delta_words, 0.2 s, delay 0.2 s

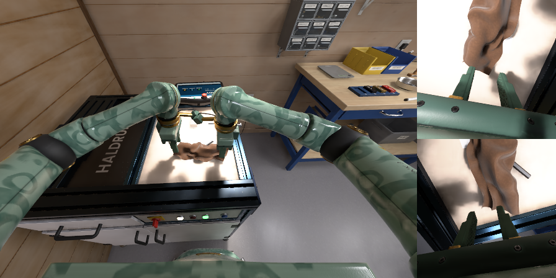R 49 416 312, -1 100 2, 3 -2 100, 35. L -123 418 338, 0 100 2, -3 2 -100, 40. Base. Head 0 49. Camera 1388, 0 75 66, 100 0 0

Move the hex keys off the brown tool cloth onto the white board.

R left 5 down 26 near 12 tipaway 1 close 7 L left 6 down 25 near 8 tipaway 1 close 6 B500500500 E500500
